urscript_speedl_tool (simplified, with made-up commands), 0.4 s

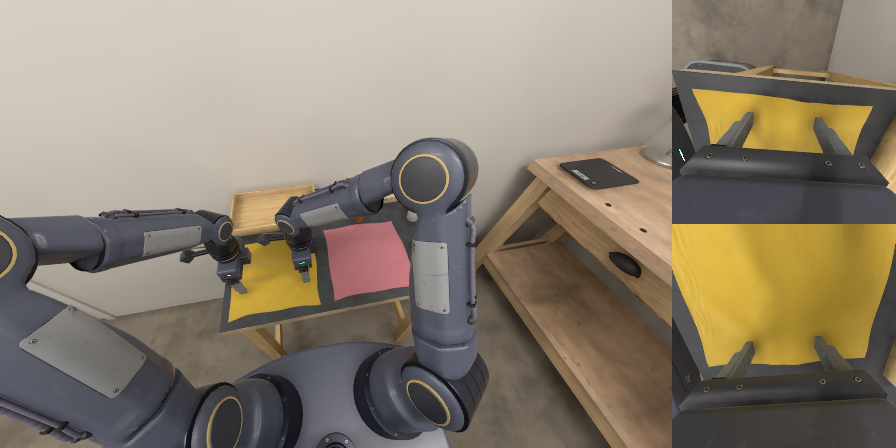R -95 603 342, 0 100 0, -20 0 98, 87. L -272 602 307, 0 100 0, -19 0 98, 87. Base. Head -10 50. Camera 618, 0 77 64, 100 0 0

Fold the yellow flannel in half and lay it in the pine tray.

right: speedl(in_tool([0.000, -0.001, 0.011, 0.00, 0.00, 0.00]), a=5)
right: rq_move(77)
left: speedl(in_tool([-0.001, -0.002, 0.013, 0.01, 0.01, 0.00]), a=5)
left: rq_move(77)
set_base([0.000, 0.000, 0.000])
set_head([0.00, 0.00])
